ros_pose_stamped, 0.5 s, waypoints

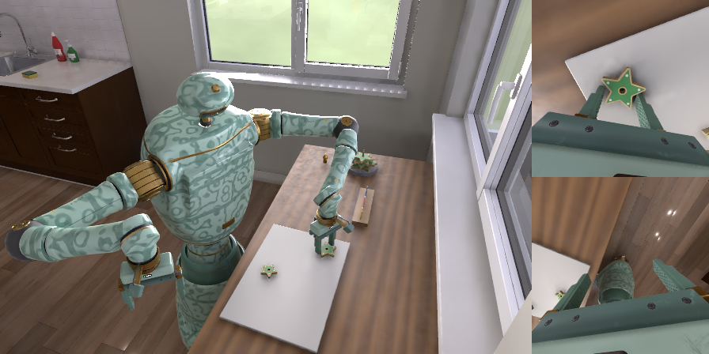R 364 -396 222, 0 -1 -100, -50 -86 1, 110. L 459 181 25, 1 0 -100, -18 -98 0, 54. Base. Camera 955 -594 943, -58 58 -56, 72 69 -4
right_pose: {position: {x: 0.3636, y: -0.3962, z: 0.2215}, orientation: {x: 0.965, y: -0.260, z: -0.001, w: 0.003}}
right_gripper: {position: 0.1100}
left_pose: {position: {x: 0.4591, y: 0.1812, z: 0.0247}, orientation: {x: -0.996, y: 0.092, z: -0.006, w: 0.001}}
left_gripper: {position: 0.0539}
base: {forward: 0.0000, left: 0.0000, turn_left: 0.000}

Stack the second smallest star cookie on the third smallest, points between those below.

right_pose: {position: {x: 0.3634, y: -0.3961, z: 0.2216}, orientation: {x: 0.966, y: -0.260, z: -0.001, w: 0.003}}
left_pose: {position: {x: 0.4594, y: 0.1813, z: 0.0252}, orientation: {x: -0.996, y: 0.092, z: -0.006, w: -0.001}}
left_gripper: {position: 0.0470}
